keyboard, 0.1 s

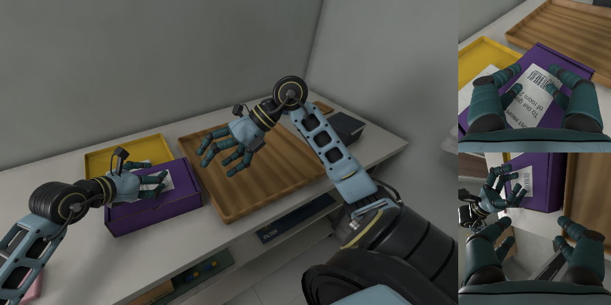R -29 354 368, -68 71 -17, 65 70 31, 69, tips 19 -43 131, 19 43 131, -19 43 131, -19 -43 131. L -201 425 389, 41 52 75, 87 2 -49, 40, tips 19 28 131, 19 -28 131, -19 -29 131, -19 28 131. Base. Head -39 41. Camera 522, 0 66 75, 100 0 0

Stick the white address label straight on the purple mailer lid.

L> a2 r9 s1 x1
